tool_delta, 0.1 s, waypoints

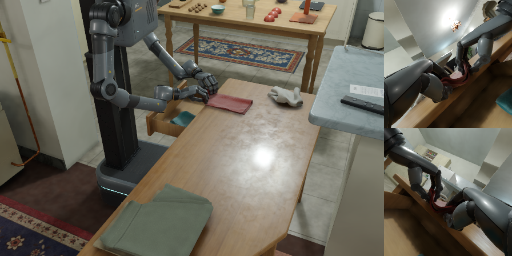R 46 925 1586, 70 71 6, 71 -71 4, 1, tips 19 44 120, 25 62 124, 6 61 124, -13 57 121. L 84 922 1656, 42 70 -58, -41 71 57, 0, tips 18 -44 120, 25 -61 124, 6 -61 124, -13 -55 121. Base. Camera 1657, -1 57 82, 100 1 0

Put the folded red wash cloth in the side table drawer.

R500506494501501499499t502520490i499483493m500490496r500500500 L500494494499499500499t503480490i499518493m500508496r500500499 B499500500
